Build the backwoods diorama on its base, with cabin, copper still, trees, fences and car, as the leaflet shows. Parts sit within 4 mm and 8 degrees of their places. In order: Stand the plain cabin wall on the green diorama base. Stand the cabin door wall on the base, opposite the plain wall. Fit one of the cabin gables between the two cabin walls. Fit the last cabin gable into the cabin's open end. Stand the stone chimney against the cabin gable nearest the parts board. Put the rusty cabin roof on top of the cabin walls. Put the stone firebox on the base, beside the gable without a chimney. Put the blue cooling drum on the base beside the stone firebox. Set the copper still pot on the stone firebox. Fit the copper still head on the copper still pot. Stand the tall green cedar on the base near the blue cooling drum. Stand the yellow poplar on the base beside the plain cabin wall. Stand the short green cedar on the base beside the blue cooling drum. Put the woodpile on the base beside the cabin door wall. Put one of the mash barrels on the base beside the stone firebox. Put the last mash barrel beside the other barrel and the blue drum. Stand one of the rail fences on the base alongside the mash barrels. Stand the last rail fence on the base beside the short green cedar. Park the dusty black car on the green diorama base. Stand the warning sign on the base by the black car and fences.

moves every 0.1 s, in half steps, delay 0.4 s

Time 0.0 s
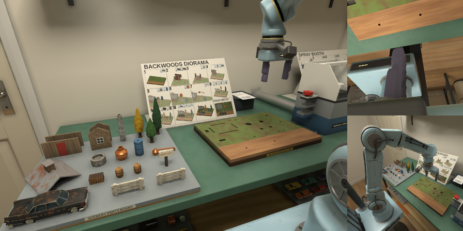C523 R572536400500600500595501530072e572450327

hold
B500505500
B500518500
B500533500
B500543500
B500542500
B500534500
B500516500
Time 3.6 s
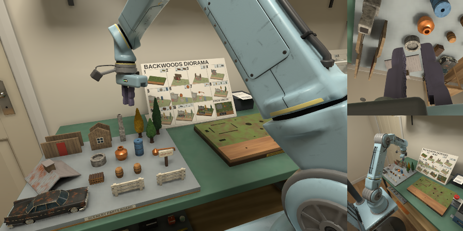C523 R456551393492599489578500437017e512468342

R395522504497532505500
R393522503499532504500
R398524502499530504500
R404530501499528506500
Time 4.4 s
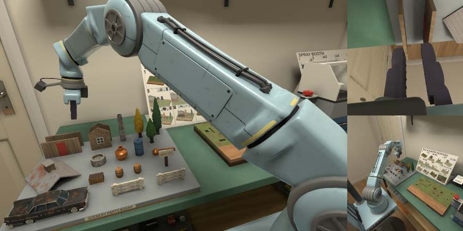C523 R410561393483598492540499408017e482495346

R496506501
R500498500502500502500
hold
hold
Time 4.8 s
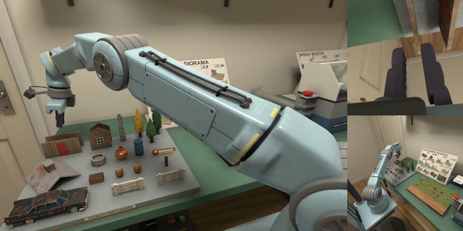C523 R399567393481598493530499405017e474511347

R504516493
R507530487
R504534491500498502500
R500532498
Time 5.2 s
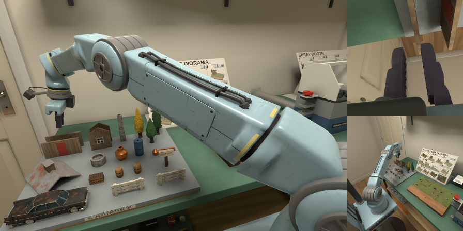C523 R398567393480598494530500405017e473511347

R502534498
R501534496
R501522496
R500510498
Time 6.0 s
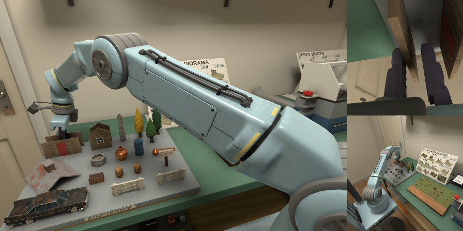C523 R399579391479598493530500405017e474510346

hold
hold
R500500502500500500497
hold
hold
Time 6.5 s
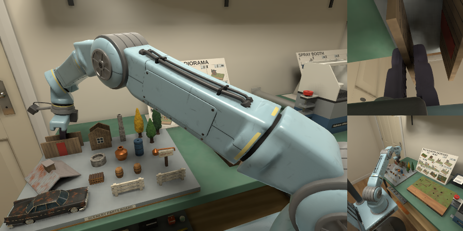C523 R399579390479598493530500405006e474510346

hold
R500484502
R502464502
R507438504
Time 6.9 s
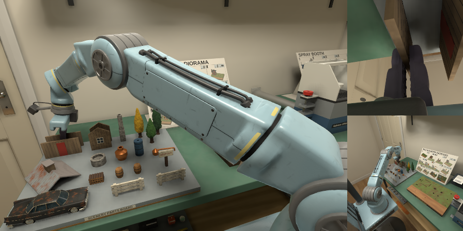C523 R399579390479598493530500405005e473510346

R517422505
R529412506
R541414510
R562426516
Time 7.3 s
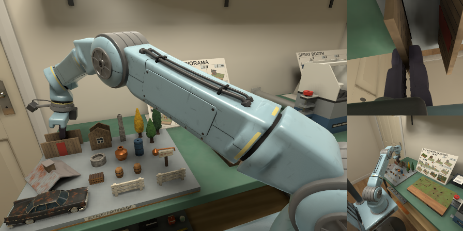C523 R400576390479598493530500405005e474509346

R582438520e561426502
R594450521e567426503
R597462524
R599468524
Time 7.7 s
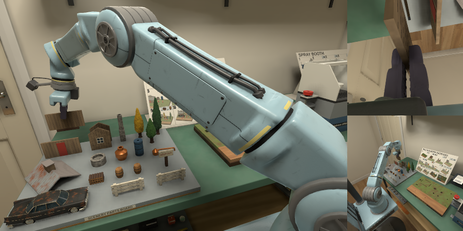C523 R406558392479598494530500405005e479498344

R599468524498500498500
R599468526
R599468526500498498500
R603466527
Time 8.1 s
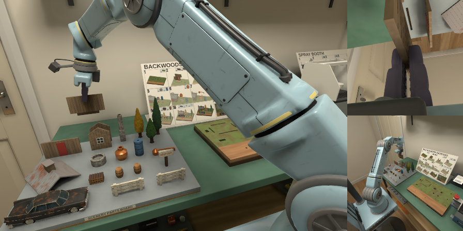C523 R425546397479598494530500405005e494482344

R601468524
R599472524
R601476524
R605486527
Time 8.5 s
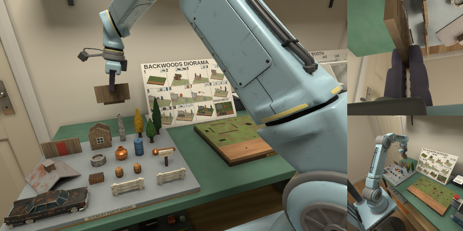C523 R447539403480598493531500405005e507472343

R603498527
R601508524
R603516525
R595534523
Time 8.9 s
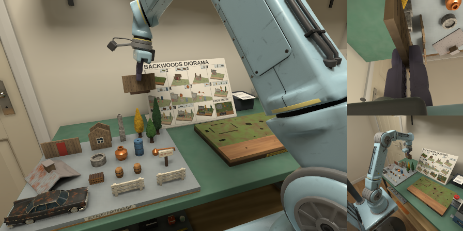C523 R470533408480598494531500405005e519465342

R589552524498498500500
R586558521
R587558522
R587558522
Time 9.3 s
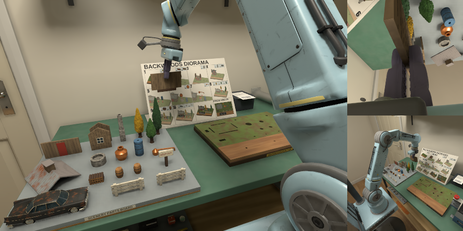C523 R492534414480598494531500405005e529462343

R587560522500500498500
R587562522e540522534
R584562521
R576562519
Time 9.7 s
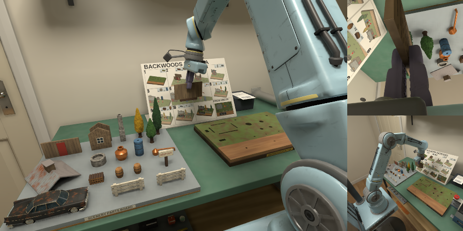C523 R512546419479598493532500405005e536464348

R562558514
R543548509
R525536505
R510518502
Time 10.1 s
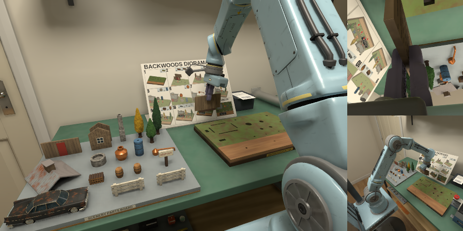C523 R531560424480598493532500405005e544470356

R502506500
hold
hold
R500504502
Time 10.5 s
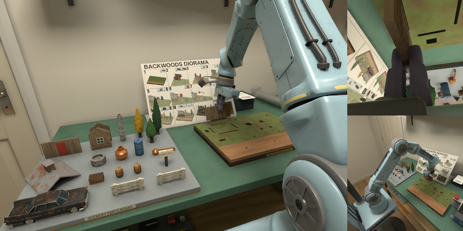C523 R541570426480598493532500405005e549474362

R497510504502498502500
R498514502
R500512500
R500510500
R502508500
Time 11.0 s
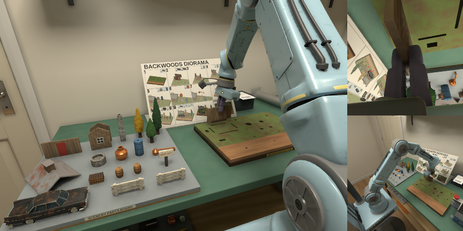C523 R542572426480598493532500405005e549475363

hold
R500504500
R500508500
R500512500
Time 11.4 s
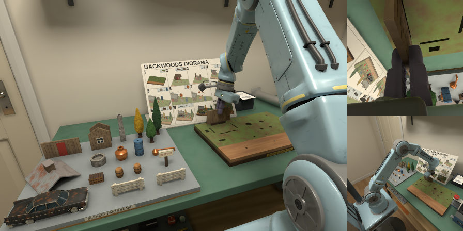C523 R541574426479598493533501406005e549476364

R500512502
R500508500
hold
hold
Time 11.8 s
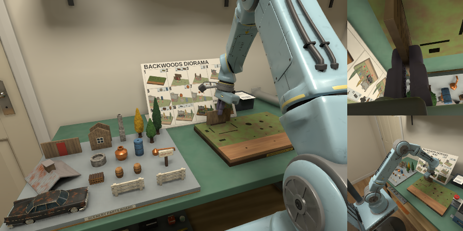C523 R541575426479598493533501406005e549477364

R500504500500500500508
hold
hold
R500498500
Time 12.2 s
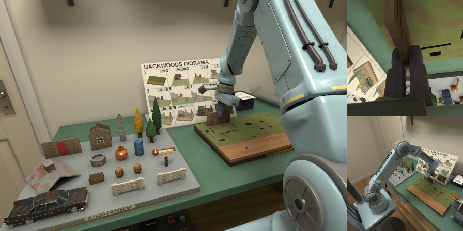C523 R541577426479598493533501406005e549477365

R500496502
R499494504
R499486504
R500472502
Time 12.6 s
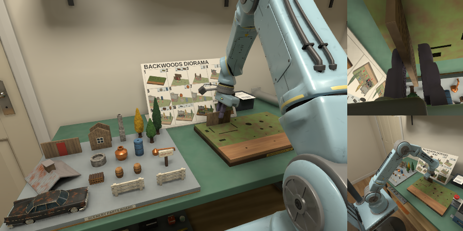C523 R541577426479598493533501406014e549478365

R492456498500500500503
R481442494
R460438486
R435444479
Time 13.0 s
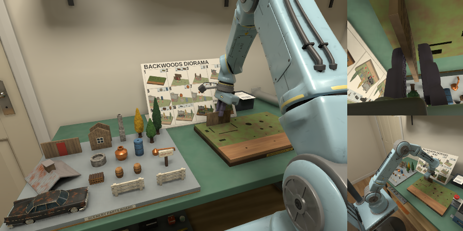C523 R541575427479598493533501406014e549477365

R416454473
R408462469
R406466469500502500500
R402466468
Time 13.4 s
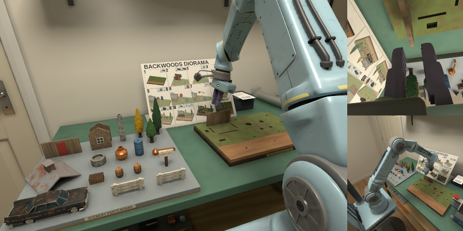C523 R535562425479598494533501406017e547472359

R402466468
R406468469
R404468469
R406468469
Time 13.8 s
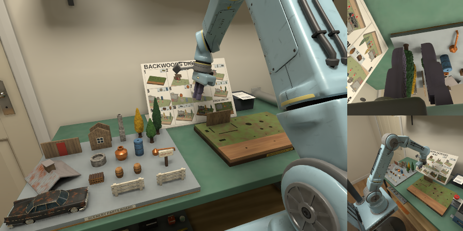C523 R514554418479598494532501405017e538466351

R402474468
R402486468
R400502468500502500500
R402516468
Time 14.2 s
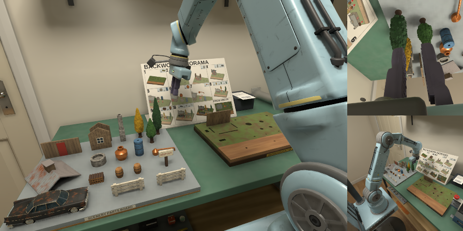C523 R493547411479598494532501405017e530464345

R402526468
R404530469
R403528466
R405528467
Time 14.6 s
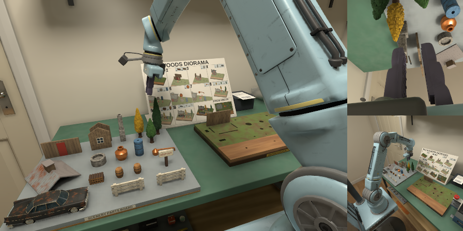C523 R472545404480598494531500405017e521464341

R406528469e450530504
R404530469
R404530469
R404528469500502502500
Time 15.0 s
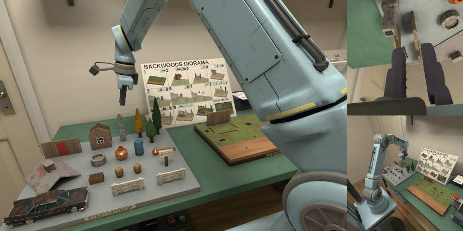C523 R450551397480598494531500405017e509469341

R404530469
R404532469500500500500
R410536470
R422540474
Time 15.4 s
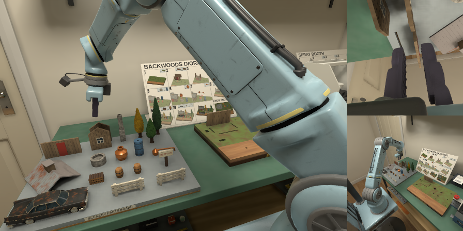C523 R429558390480598494531500405017e497477341

R444538483
R465536489
R485524495
hold
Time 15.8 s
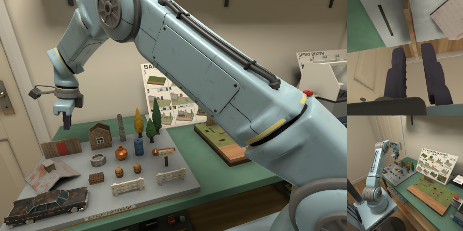C523 R409565383480598493531500405017e483489339

hold
hold
hold
R502508500
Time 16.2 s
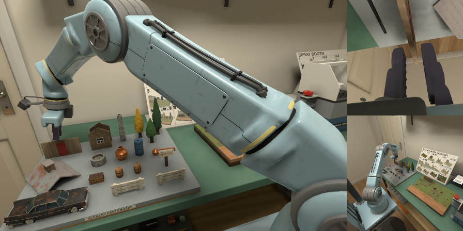C523 R402572380480598493531500405017e476497339

R502518498498500500500
R503532496
R501540496
R501528496
R500512498
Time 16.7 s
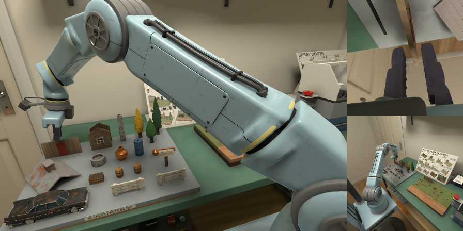C523 R403573380480598493531500405017e477497339

hold
hold
R500500500500500500489
hold
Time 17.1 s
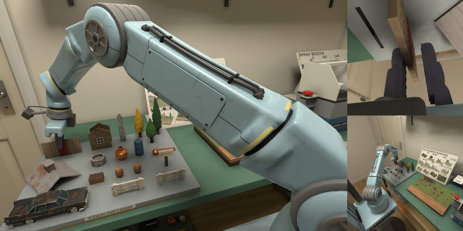C523 R403579380480598493531499405017e476499340

hold
hold
hold
R500500500
R500500500500500500497
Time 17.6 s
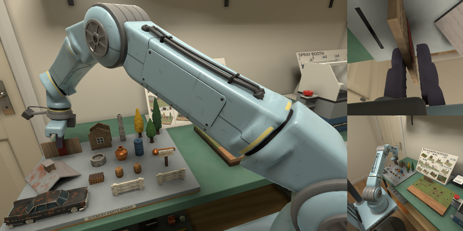C523 R403579380480598493531499405007e475499340

hold
hold
hold
hold
R500484500
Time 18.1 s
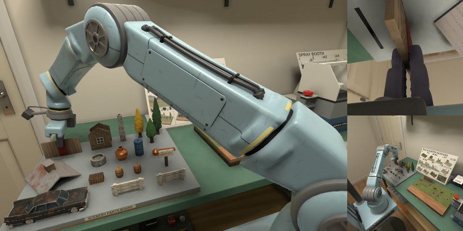C523 R403579380480598492531499405005e475499340

R502464500
R510438502
R520418504
R531408506
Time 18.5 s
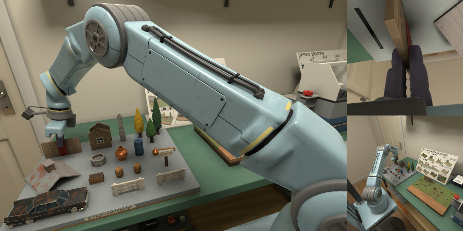C523 R403579380480598492531499405005e475499340

R545410509
R567424513
R584442517
R596466519
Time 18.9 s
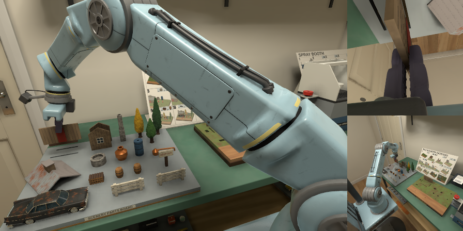C523 R406564380480598493531499405005e479493338

R604484521
R608490522
R608492522
R608492520
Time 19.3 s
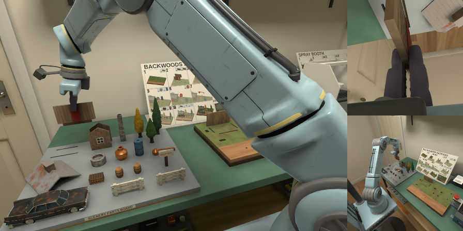C523 R422549384479598493531499405005e490479336

R608492522500498498500e566466499
R608494522
R608496522
R606498519
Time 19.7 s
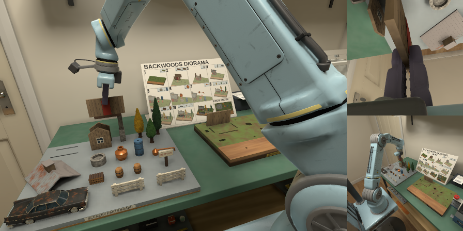C523 R446547388479598493531499405005e505468335

R608500522
R607508523
R604518521
R604528521
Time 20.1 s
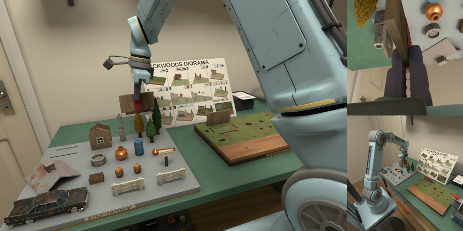C523 R470546393480598493532500405005e518461335

R602530520500498500500
R606534521
R602534520
R600534520
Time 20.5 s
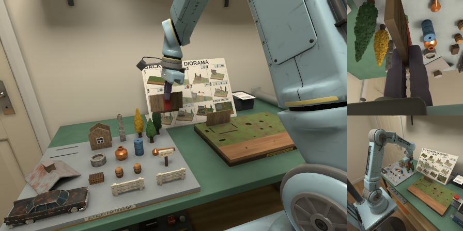C523 R493548398480598493531500405005e529458335

R604536519
R602536520
R600538520
R590542518
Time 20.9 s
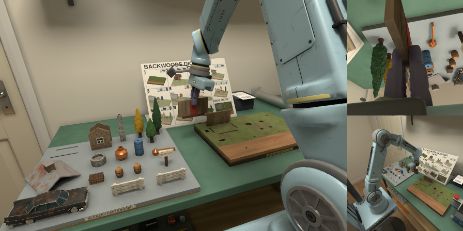C523 R516556402480598493532500405005e536459339

R578546516
R551542510
R526534503
R508518500
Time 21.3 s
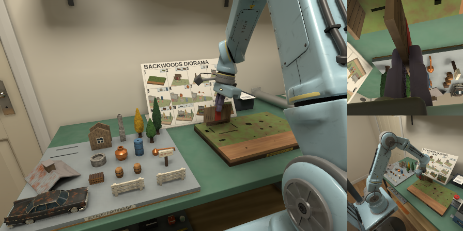C523 R538564407480598493532500405005e545462346

R502506500
hold
R500500500
hold
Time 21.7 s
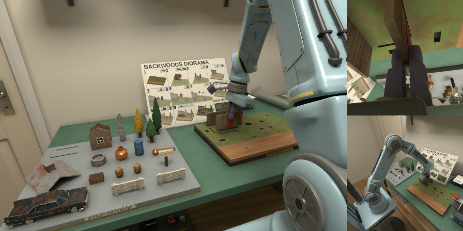C523 R547572408480598493532500405005e550466353

R500504500
R500508500
R500510500
R500506500
R498504500
R500504500
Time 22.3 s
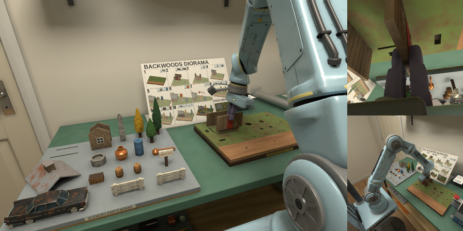C523 R548573409480598493532500405005e550467353

R500508500
R500510500
R500510500
R500508500
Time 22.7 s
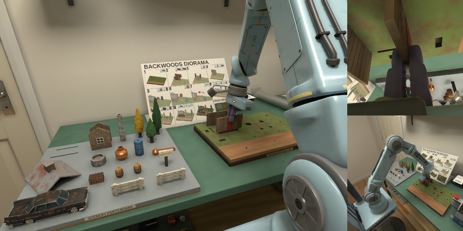C523 R547575409480598493532500405005e550467354

hold
hold
R500502500500498500508
hold
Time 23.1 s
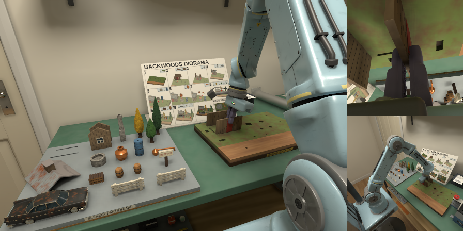C523 R547576409480598493532500405005e550468355

hold
hold
R500498502
R499496504
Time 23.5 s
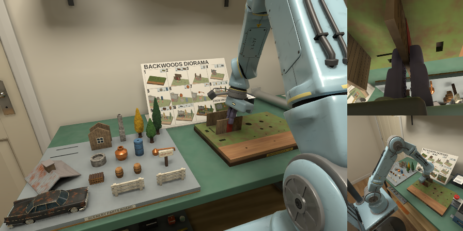C523 R548577409480598493533500406009e550468356

R497486504
R498470502
R492456498500500500503
R480448496
